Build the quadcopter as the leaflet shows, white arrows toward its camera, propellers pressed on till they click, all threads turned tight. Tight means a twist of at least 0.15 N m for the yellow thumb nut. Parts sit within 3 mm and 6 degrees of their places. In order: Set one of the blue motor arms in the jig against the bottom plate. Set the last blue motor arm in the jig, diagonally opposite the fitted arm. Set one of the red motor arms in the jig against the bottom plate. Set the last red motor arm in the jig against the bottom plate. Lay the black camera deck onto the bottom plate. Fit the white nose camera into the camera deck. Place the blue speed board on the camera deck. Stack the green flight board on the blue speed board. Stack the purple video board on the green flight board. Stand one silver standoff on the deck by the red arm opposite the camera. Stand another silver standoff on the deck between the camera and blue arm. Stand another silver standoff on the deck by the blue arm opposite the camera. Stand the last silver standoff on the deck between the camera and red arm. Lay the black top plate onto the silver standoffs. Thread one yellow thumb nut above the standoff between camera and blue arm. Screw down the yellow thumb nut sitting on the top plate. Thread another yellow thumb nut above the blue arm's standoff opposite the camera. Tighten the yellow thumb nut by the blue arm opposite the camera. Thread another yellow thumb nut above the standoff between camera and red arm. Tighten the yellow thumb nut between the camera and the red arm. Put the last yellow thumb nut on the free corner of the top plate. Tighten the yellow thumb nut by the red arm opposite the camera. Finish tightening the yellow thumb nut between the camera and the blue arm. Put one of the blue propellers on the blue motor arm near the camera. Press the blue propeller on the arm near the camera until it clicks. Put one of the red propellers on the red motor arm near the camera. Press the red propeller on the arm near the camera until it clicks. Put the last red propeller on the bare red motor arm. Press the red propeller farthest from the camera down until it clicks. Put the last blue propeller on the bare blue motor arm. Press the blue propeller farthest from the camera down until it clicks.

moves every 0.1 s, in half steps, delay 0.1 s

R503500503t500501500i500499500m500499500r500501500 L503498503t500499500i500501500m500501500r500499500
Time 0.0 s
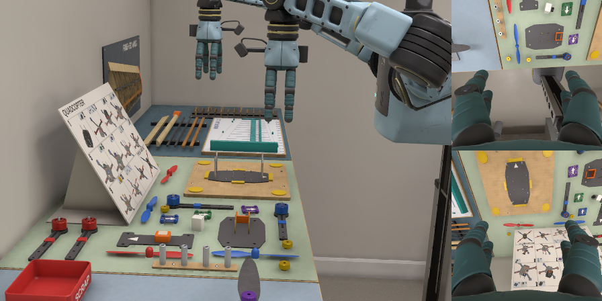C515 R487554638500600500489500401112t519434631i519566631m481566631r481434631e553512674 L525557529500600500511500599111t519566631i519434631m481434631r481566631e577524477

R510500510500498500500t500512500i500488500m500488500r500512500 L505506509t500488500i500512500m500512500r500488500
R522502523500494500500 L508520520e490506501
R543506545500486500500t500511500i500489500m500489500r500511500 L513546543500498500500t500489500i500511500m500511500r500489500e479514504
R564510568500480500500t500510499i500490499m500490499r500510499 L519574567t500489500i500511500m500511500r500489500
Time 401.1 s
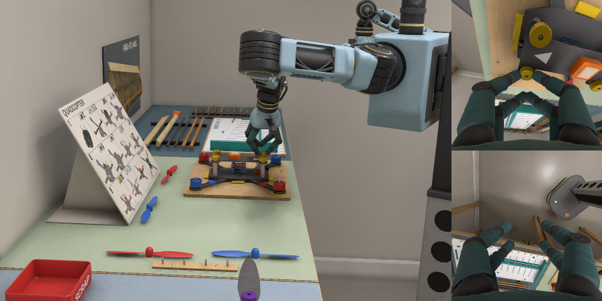C515 R616569758500600500521500402042t519471631i519529631m481529631r481471631e684545741 L525610656497594535400500492014t519515630i519485630m481495627r481505627e517535564

L510498496503582500500
L510498496503582500500
L509498495500582500500e495504515
L509498495500582500500e494500522
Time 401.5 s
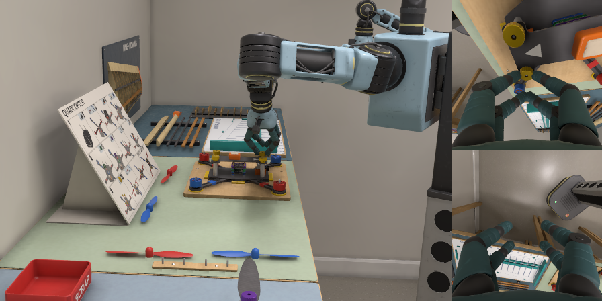C515 R616568758500600500521500402042t519471631i519529631m481529631r481471631e684545741 L527610656514593533407500538014t519515630i519485630m481495627r481505627e517537564

L509498492500582500500t500468481i500544466
L509498492501580501500
L507498493501572501500
L506498495501550501500
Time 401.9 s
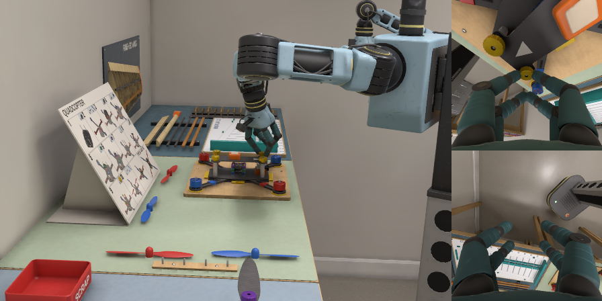C515 R616569758500600500521500402042t519471631i519529631m481529631r481471631e683546742 L528610655528593522438500578014t519515630i519484630m481495627r481505627e515537569

L502498496500528500500
hold
hold
L501498499
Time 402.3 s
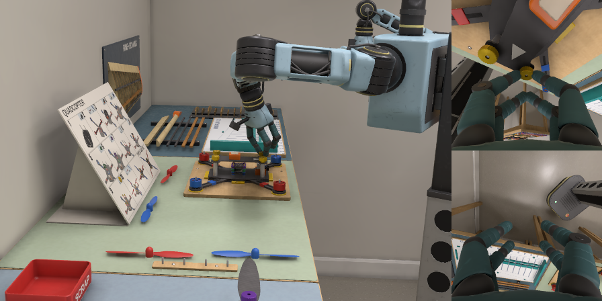C515 R616568758500600500521500402042t519471631i519529631m481529631r481471631e683546742 L529610654531593518448500585014t519515630i519484630m481495627r481505627e515538570

hold
L502498496501514501500
L503498494500538500500
L503498492500562500500
L505498490500576500500
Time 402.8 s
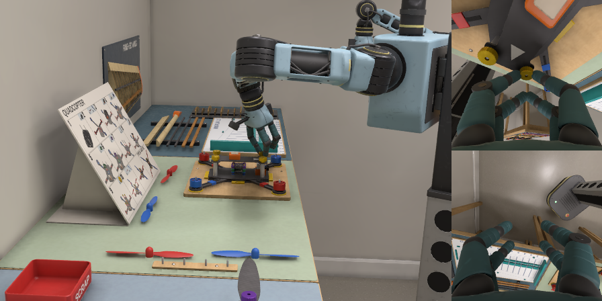C515 R616568758500600500521500402042t519471631i519529631m481529631r481471631e683546742 L529610654533593513463500593014t519515630i519484630m481495627r481505627e515539572

L502498490501574499500
L503498492501560499500
L502498493500548500500
L502498493501540501500
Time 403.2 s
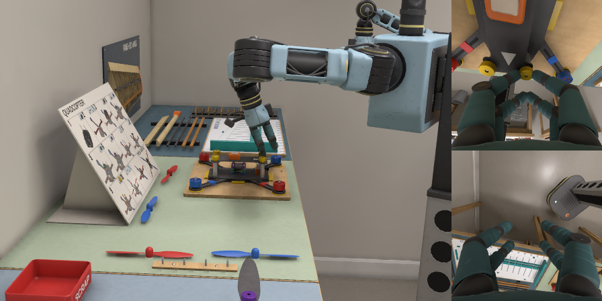C515 R616569758500600500521500402042t519471631i519529631m481529631r481471631e683546742 L529610652537593501496500600014t519514630i519484631m481495627r481505627e514540578

L500500497500494500500t499470482i501545466m500532473r500469474
hold
hold
hold
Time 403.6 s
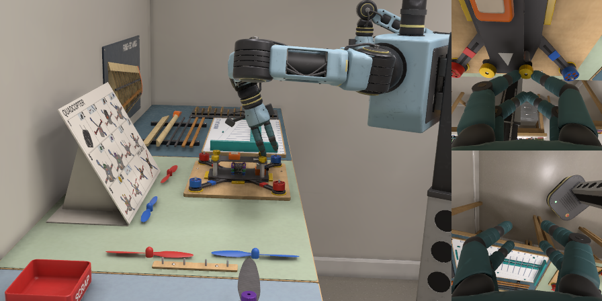C515 R616569758500600500521500402042t519471631i519529631m481529631r481471631e683546742 L530610652537593500498500600013t518514630i519484631m481495627r481505627e514540578

hold
hold
Lt500471483i501544467m500531474r500469475
L497498497501510501500
L496498496501520501500i501544467m500531475r500470476
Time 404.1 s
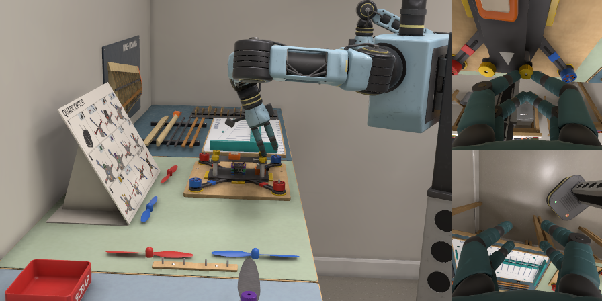C515 R616569758500600500521500402042t519471631i519529631m481529631r481471631e683546742 L530610652537593501498500600013t518514630i519484631m481495627r481505627e514540578

L495498494501528501500i501543468
L495498494501528501500t500472484i501543468
L493498496501520501500i501543468
Li501543468m500530476r500470477
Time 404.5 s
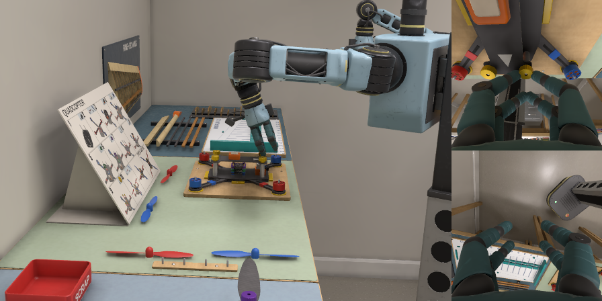C515 R616569758500600500521500402042t519471631i519529631m481529631r481471631e683546742 L529610652536593496511500599014t518514630i519484631m481495627r481505627e513540580

L497498497
hold
hold
L497498497501506501500
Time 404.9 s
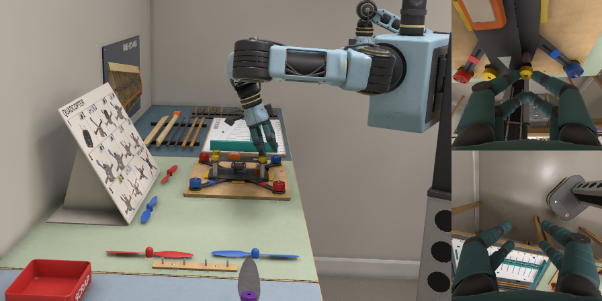C515 R616569758500600500521500402042t519471631i519529631m481529631r481471631e683546742 L529610651536593495514500599014t518514630i519484631m481495627r481505627e513540580

L497498494501528501500
L497498491501550501500
L497498491501556501500
L496498493500552500500
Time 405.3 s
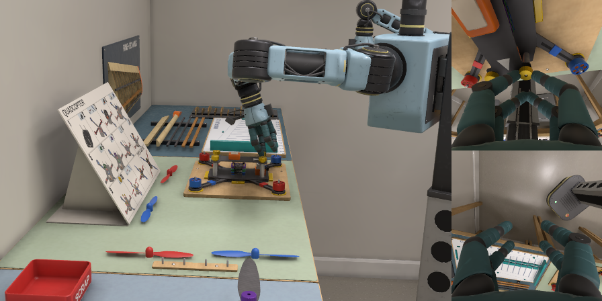C515 R616569758500600500521500402042t519471631i519529631m481529631r481471631e683546742 L529610651534593488534500594014t519514630i519484631m481495627r481505627e513540583

L497498494500544500500e501490527
L501500499500488500500
Li501543467
L507498496
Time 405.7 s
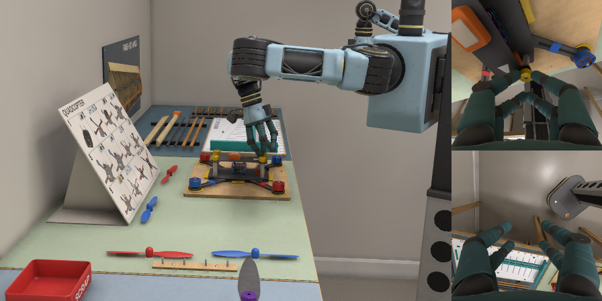C515 R616569758500600500521500402042t519471631i519529631m481529631r481471631e683546742 L528610651533593486539500592013t518513630i519484631m481495627r481505627e513539584

hold
hold
L503498497500500500500
hold
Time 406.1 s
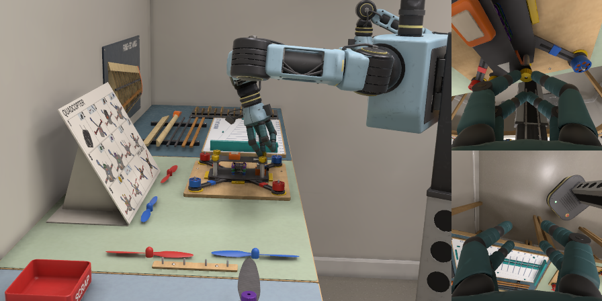C515 R616569758500600500521500402042t519471631i519529631m481529631r481471631e683546742 L528610651533593487536500593013t518514630i519484630m481495627r481505627e513539583

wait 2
L501498499500500500500
hold
L503498497m500529476r500471477
Lr500472477
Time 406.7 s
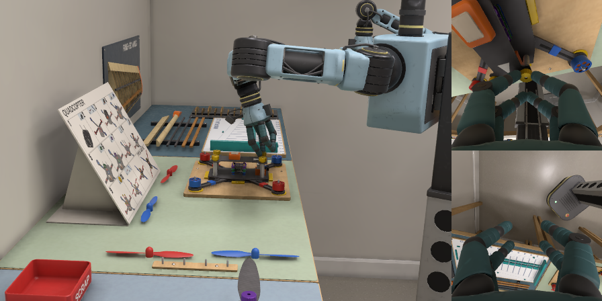C515 R616569758500600500521500402042t519471631i519529631m481529631r481471631e683546742 L528610651533593487537500593013t518513630i519484630m481495627r481505627e513539584

L501500499t501472485m500528476
Lr500473477
Li500543467m500527476r500474477
Lm500526476
Lt500476488i500539474m500521482r500479482
Lt500489496i500518492m500506494r500494494
Lt500501500i500499500m500493501r500507501
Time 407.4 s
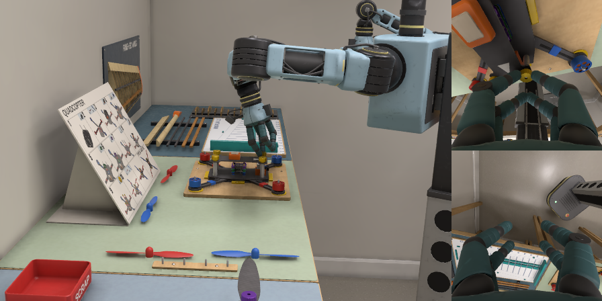C515 R616569758500600500521500402042t519471631i519529631m481529631r481471631e683546742 L528610651533593487537500593013t519514630i519484630m481495625r481506625e513540584

Lt500503500i500497500m500491502r500509502
Lt500505500i500496500m500489503r500511503
Lt500506500i500495500m500487504r500512504
Li500495500m500489504r500511504
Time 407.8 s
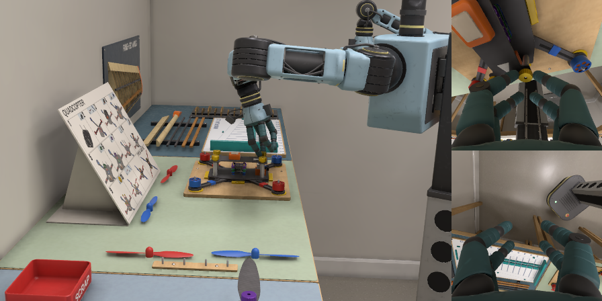C515 R616569758500600500521500402042t519471631i519529631m481529631r481471631e683546742 L528610651533593487537500593023t519519630i519479631m481485627r481516627e513540584

Li500498500m500491503
L502498496t500501501m500495502r500505502
Li500501500
Lt500501501m500499501r500501501
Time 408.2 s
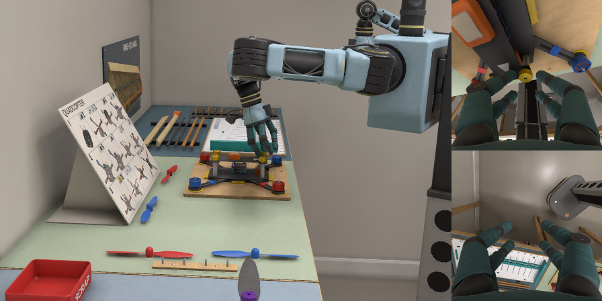C515 R616569758500600500521500402042t519471631i519529631m481529631r481471631e683546742 L528610651533593487537500593028t519522631i519477631m481477630r481523630e513540584

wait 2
L503498497i500499500
L506496495501498499500t500501499
L506494495t500501500
L504492496m500501500r500499500
L503482497500498500500
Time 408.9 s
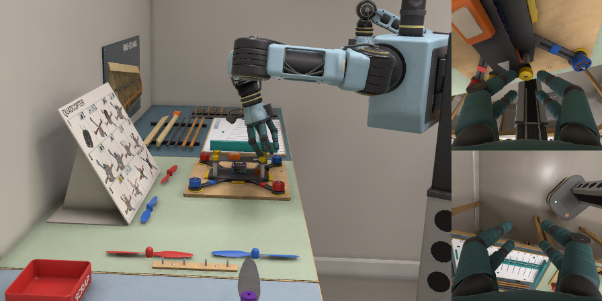C515 R616569758500600500521500402042t519471631i519529631m481529631r481471631e683546742 L529609651534593488536499593030t519523631i519477631m481476631r481524631e513539583

L501474499
L500476497
hold
hold
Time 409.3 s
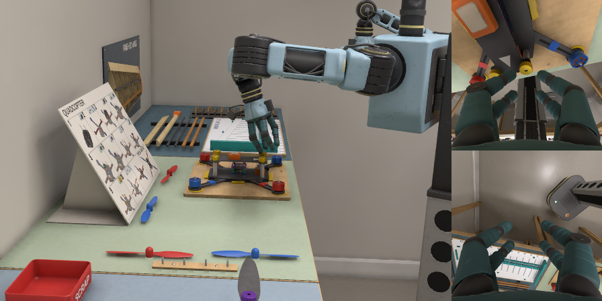C515 R616569758500600500521500402042t519471631i519529631m481529631r481471631e683546742 L529606651534593488535499594030t519523631i519477631m481477631r481523631e514538582

hold
hold
L501502499500488500500
L503504500500476500500
L503510500500466500500
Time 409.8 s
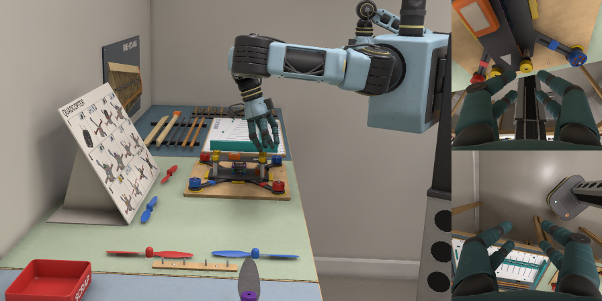C515 R616569758500600500521500402042t519471631i519529631m481529631r481471631e683546742 L529606651534593489532500595030t519523631i519477631m481477631r481523631e514538582

L504514499500464500500
L503518497500474500500
L501520499
hold
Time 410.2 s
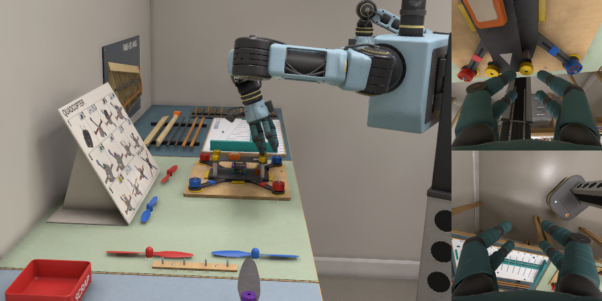C515 R616568758500600500521500402042t519471631i519529631m481529631r481471631e683546742 L529608651536593495515500599030t519523631i519477631m481477631r481523631e514539579

L500508497
hold
hold
hold
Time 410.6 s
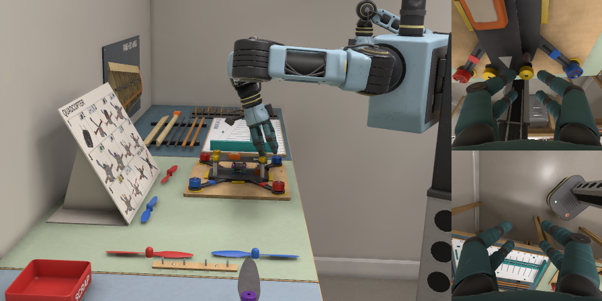C515 R616569758500600500521500402042t519471631i519529631m481529631r481471631e683546742 L529610651536593495514500599030t519523631i519477631m481477631r481523631e514540579

hold
Lt500489500i500511500m500511500r500489500
Lt500491497i500513496m500513496r500488496
Lt500496499i500503500m500503500r500497500
L500498497500502500500i500499501m500504501r500496501
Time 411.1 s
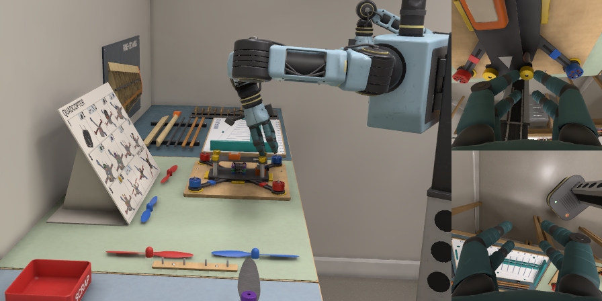C515 R616569758500600500521500402042t519471631i519529631m481529631r481471631e683546742 L529610651536593495514500599019t519518630i519482630m481486630r481515629e514540579

Lt500501501i500498501m500501502r500499502
hold
L501500499500502500500t500492497i500514495m500512495r500489495
Lt500478489i500533482m500530482r500470482
